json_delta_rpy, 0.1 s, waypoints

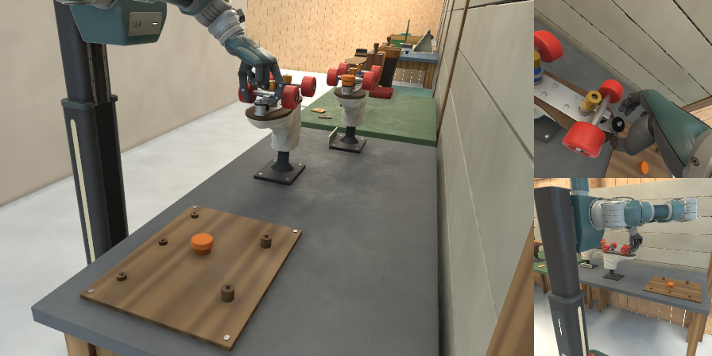R 479 -76 1005, 6 3 -100, 100 -1 6, 50, tips 15 14 124, 24 79 125, 6 79 125, -10 40 66, -21 39 59. Base. Camera 814 -921 1199, -32 86 -40, 93 36 5

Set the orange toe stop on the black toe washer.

{"arm": {"position": {"x": 0.1, "y": -2.4, "z": 18.4}, "rotation": {"roll": 0.0, "pitch": -0.1, "yaw": 0.0}, "grip": 0.51, "thumb": {"thumb_x": 0.1, "thumb_y": 0.0, "thumb_z": 0.0}, "index": {"index_x": 0.0, "index_y": 0.2, "index_z": 0.0}, "middle": {"middle_x": 0.0, "middle_y": -0.8, "middle_z": 0.0}, "ring": {"ring_x": 0.0, "ring_y": -0.1, "ring_z": 0.0}, "little": {"little_x": -0.1, "little_y": -0.8, "little_z": 0.7}}, "base": {"forward": -0.5, "left": -0.8, "turn_left": 0.0}}
